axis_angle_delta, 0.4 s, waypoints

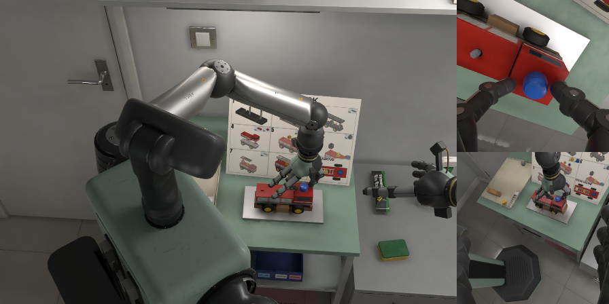R 549 -109 511, -9 78 -61, 97 -8 -24, 126, tips 0 -75 145, 23 74 147, 0 74 147, -23 74 147. L 586 208 118, -1 1 -100, 95 -32 -1, 35, tips 0 27 145, 23 -98 133, 0 -25 147, -23 -103 129. Base. Camera -109 -486 1443, 34 54 -77, 83 -56 -3

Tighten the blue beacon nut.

right position: 0.0 0.0 0.0; rotation: -0.22 -0.97 -0.04 0.1
left position: 0.0 -0.1 0.0; rotation: 0.01 -0.01 1.00 52.1; gripper: 3.5; thumb: 0.0 0.0 0.0; index: 0.0 -0.4 -0.4; middle: 0.0 0.0 0.0; ring: 0.0 0.0 0.0
base: 0.0 0.0 0.0
